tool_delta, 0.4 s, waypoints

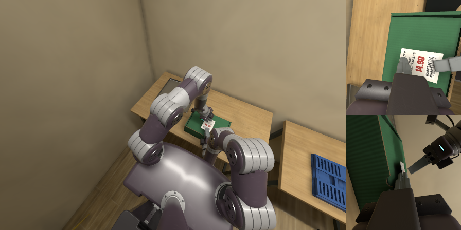R 245 775 331, 14 13 98, 7 -99 13, 0. L 277 754 413, 52 85 5, -47 34 -81, 0. Base. Camera 889, 0 86 51, 100 0 0

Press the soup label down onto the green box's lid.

R499500500500500500501 L499501503500500500501 B500500500
